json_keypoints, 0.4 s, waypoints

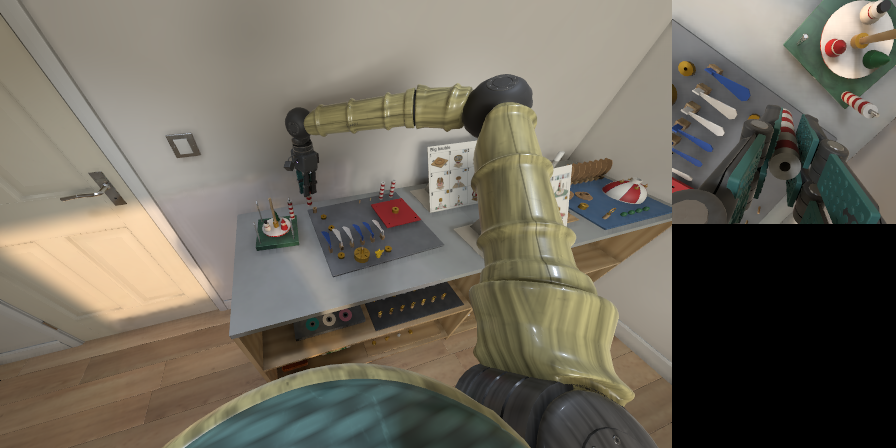R 813 -176 1028, 0 -2 -100, 95 30 0, 16. Base. Head -21 42. Camera 128 -30 1488, 69 -26 -68, -35 -94 0
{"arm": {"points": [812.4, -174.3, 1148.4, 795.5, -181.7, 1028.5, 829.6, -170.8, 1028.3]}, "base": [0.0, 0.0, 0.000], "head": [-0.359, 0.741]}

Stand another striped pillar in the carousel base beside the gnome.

{"arm": {"points": [782.0, -83.7, 1152.2, 767.4, -90.3, 1032.3, 796.4, -79.9, 1032.2]}}
